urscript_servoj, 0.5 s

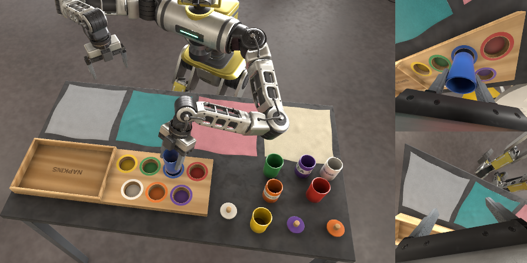R joints 99 55 -74 123 108 -107 11, 341 -200 172, 0 0 -100, -87 50 0, 110. L joints 69 41 -58 106 63 -95 44, 507 169 91, 37 -8 -93, 19 98 0, 56. Torso joints 303. Base. Camera 902 507 1003, -49 -29 -82, -51 86 0
servoj([1.7311, 0.9539, -1.2880, 2.1420, 1.8786, -1.8602, 0.1957]) # right
rq_move(0) # right
servoj([1.2112, 0.7187, -1.0140, 1.8549, 1.1054, -1.6652, 0.7655]) # left
rq_move(124) # left
set_torso([0.303])
set_base([0.000, 0.000, 0.0000])

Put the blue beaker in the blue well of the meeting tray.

servoj([1.1787, 0.7296, -1.0213, 1.8607, 1.0912, -1.6377, 0.7645]) # left
rq_move(135) # left
set_base([0.000, 0.000, -0.0001])
